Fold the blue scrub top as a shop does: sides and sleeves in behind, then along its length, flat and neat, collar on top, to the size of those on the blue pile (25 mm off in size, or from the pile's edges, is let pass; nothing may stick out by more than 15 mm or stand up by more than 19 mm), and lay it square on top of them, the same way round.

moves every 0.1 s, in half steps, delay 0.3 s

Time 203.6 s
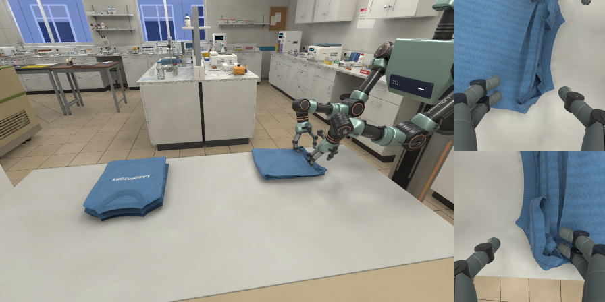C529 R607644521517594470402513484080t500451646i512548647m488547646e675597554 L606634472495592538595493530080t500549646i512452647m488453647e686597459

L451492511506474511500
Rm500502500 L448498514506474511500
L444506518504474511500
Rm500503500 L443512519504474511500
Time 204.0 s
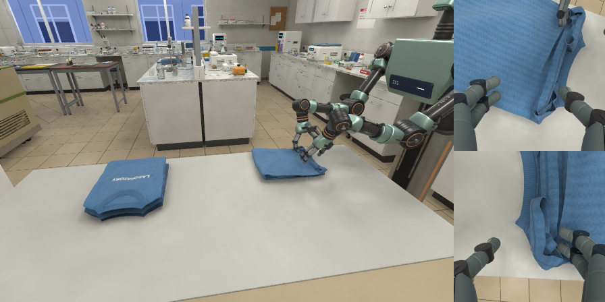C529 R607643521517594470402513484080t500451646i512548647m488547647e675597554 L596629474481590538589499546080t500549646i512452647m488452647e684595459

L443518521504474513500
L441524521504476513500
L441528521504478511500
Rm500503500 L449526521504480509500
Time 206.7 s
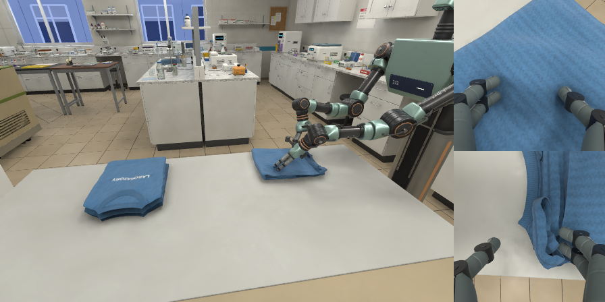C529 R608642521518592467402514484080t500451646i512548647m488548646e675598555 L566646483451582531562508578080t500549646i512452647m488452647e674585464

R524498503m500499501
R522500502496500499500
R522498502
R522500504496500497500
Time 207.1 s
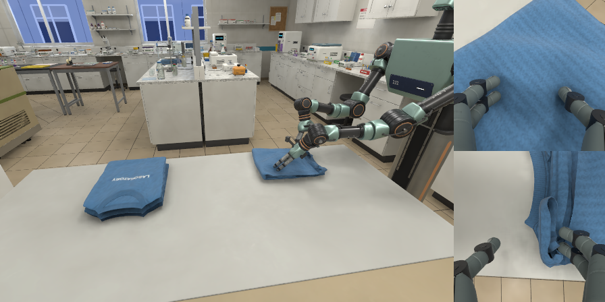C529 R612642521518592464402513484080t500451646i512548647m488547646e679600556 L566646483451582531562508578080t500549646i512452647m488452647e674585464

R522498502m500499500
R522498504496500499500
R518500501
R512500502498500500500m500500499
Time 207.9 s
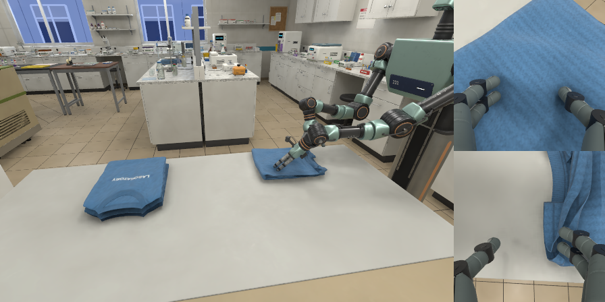C529 R620642522519590460402514484080t500451646i512548647m488547647e686604558 L567646483451582531562508578080t500549646i512452647m488452647e674585464

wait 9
R502502498
R502504498498500502500
R504508499
R506508499498500502500
R506508499
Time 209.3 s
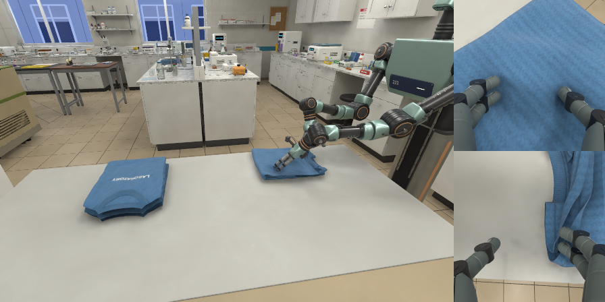C529 R620642522519590460402514484080t500451646i512548647m488548647e686604558 L566646483451582531562508578080t500549645i512452647m488452647e674585464

R506506499498502502500
R506504499
R511502498500500500500
R513500498
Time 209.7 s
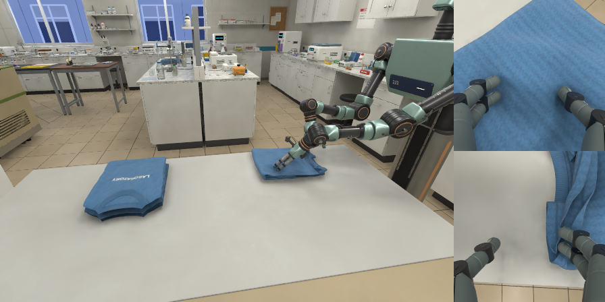C529 R621644522518589459402512483080t500451646i512548647m488548647e687604558 L567646483451582531562508578080t500549645i512452647m488452647e674585464

R515500499 Lm500501500
R515500499
R510498500m500499500
R504490499
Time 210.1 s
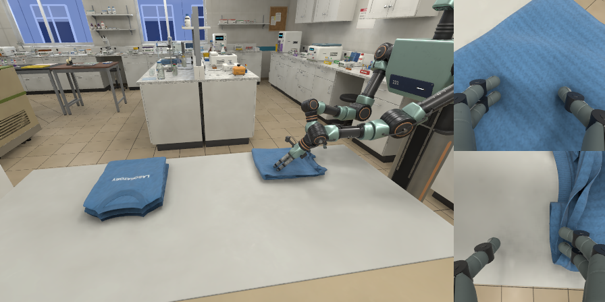C529 R622644522517589458402511484081t500451646i512548647m488549647e689605558 L566646483451582531562508578080t500549645i512452647m488452647e674585464

R498480498498500498500
R491468494494500497500
R485460491493500497500
R484460489493500497500
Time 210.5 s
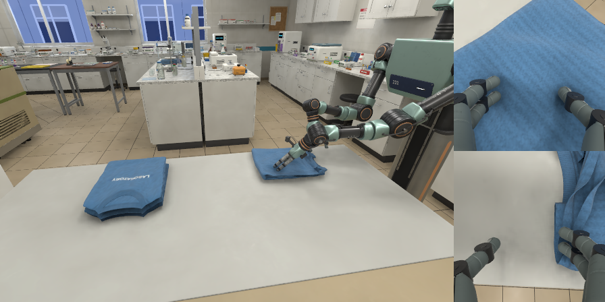C529 R624643522518589458402512484080t500451646i512548647m488548647e691606558 L566646483451582531562508578080t500549645i512452647m488452646e674585464

R480464486493500497500
R478472486491500496500
R477480483491500496500
R475490481490500498500
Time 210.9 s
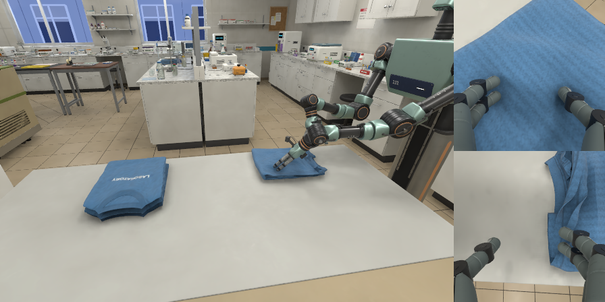C529 R621636520520586454402513483080t500451646i512548647m488548647e687604558 L566646483451582531562508578080t500549645i512452647m488452646e674585464

R474498479490500498500
R472508478491500496500
R470516476491500496500
R470526476493502497500 Lt500500499m500500501
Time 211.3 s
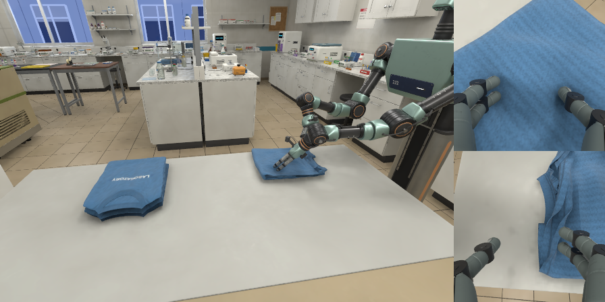C529 R616632516522583448403514482080t500451646i512548647m488548647e680602558 L566646483451582531562508578080t500549645i512452647m488452646e674585464

R474528479492502498500 Lt500500499
R479524482494500499500 Lt500499500
R486518487 Lt500500501
R493508493
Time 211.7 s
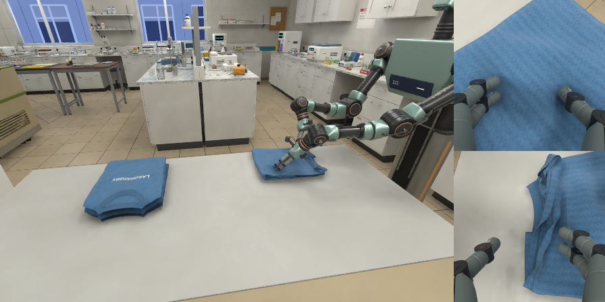C529 R610636511524579443403516481080t500451646i512548647m488548647e674598558 L566646483451582531562508578080t500549645i512452647m488452647e674585464

Lm500499500
R500498500
Lt500499500
hold
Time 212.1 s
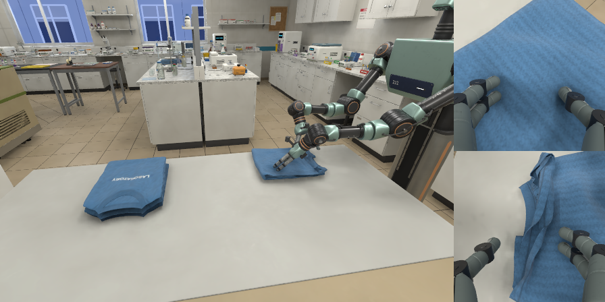C529 R607640509525578442403516481080t500451646i512548647m488548647e671596558 L566646483451582531562508578080t500549646i512452647m488452647e674586464

hold
R498494502500504500500 L507500497
R495488503500506502500 L511496496498504498500
R491480502501510504500 L516488493499508496500
R487476504501514504500 L520478492499510496500m500500499
R481470502503520505500 L525470489497512495500
R477470504503524507500 L529464487497514493500
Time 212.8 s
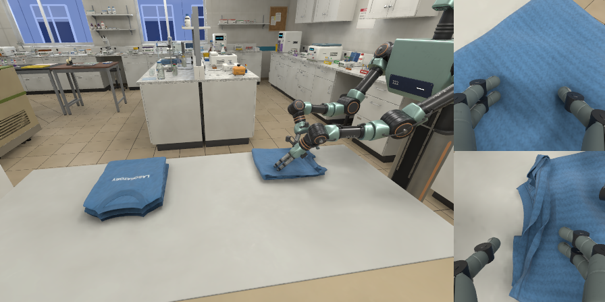C529 R606638509522578441403516484080t500451646i512548647m488548647e671596558 L567645483452582531563508577080t500549645i512452647m488452647e674586464

R471470502503526507500 L531462486498518491500
R467476500505526507500 L533464486498520491500m500500501
R462480497504526509500 L533466486496520491500
R463486493504526509500 L535470487496520491500
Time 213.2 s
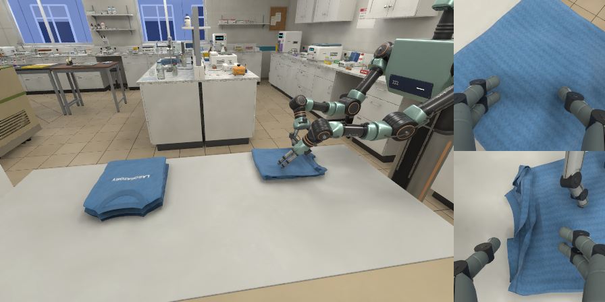C529 R601633510511579440401512498080t500451646i512548647m488548647e673597559 L572639481459585533570506571080t500549645i512452647m488452646e676588463

R461492492503526507500 L535474486496520491500
R457496490503526507500 L535478487496520491500
R454502487505526507500 L535484486496520491500
R452506483504526509500 L535488487496520491500
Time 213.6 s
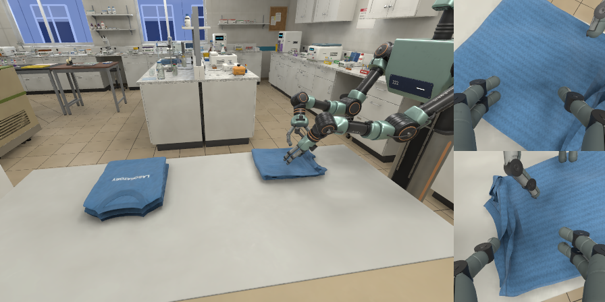C529 R593630509495581442402506517080t500451646i512548647m488548647e673597557 L579633478469588536580504560080t500549645i512452647m488452647e677589461

R451512480504526509500 L535494488498520491500
R447518477504528509500 L535496488498520491500
R445524477504526509500 L534500490496520491500
R445526477502524509500 L534506490496520491500
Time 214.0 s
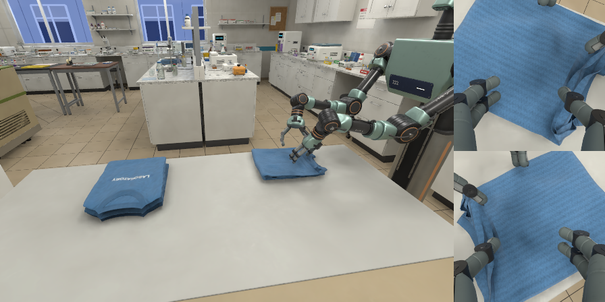C529 R582631506481582446406501535080t500451646i512548647m488548647e671595554 L586630475480591537588500548080t500549645i512452647m488452647e677589459

R451526478503522507500 L536512491496520491500
R461522480503518505500 L536516491496520491500
R472516484503514505500 L536518493496520491500
R482512490501508504500 L534522492496520491500
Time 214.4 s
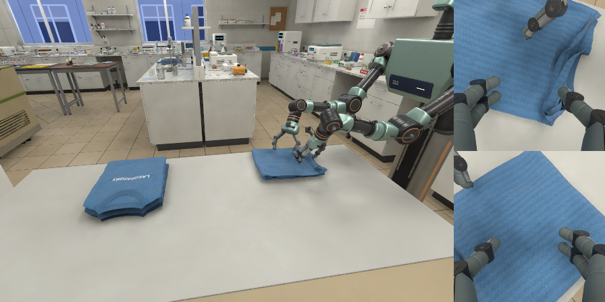C529 R570636502468582453414495551080t500451646i512548647m488548647e667591550 L593631473490592537593496535080t500549645i512452647m488452647e677590458

R491512496500504502500 L532526494497518493500
R498514500 L530524494497516493500
R502522500 L525522495497514493500
R504526501 L521520496497512495500
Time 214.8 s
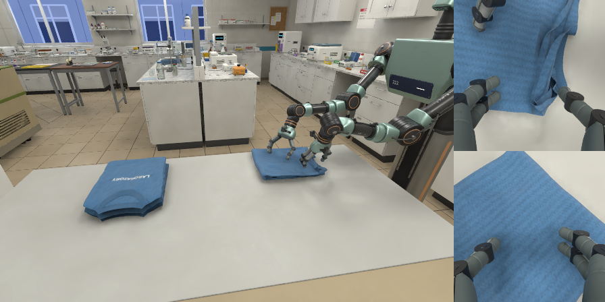C529 R564640499462582457419493558080t500451646i512548647m488548647e663586547 L600636471501594535597490522080t500549645i512452647m488452647e678591457

R504522503 L516516499498508498500
R504516503 L512510500498504498500
R504510501
R504508501t500501500
